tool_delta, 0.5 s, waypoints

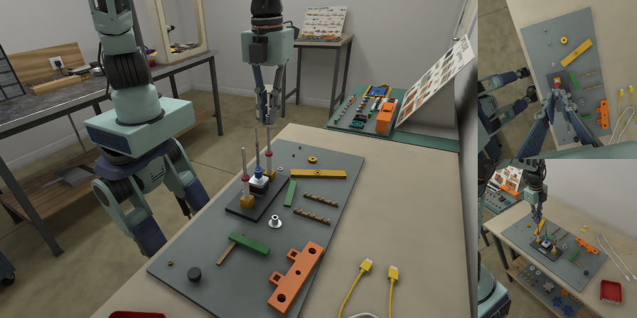R 53 254 598, 0 100 1, 84 0 -54, 14. Base. Camera 475, -4 53 84, 100 7 0

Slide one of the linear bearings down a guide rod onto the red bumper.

R500500510500500499486 B500500500
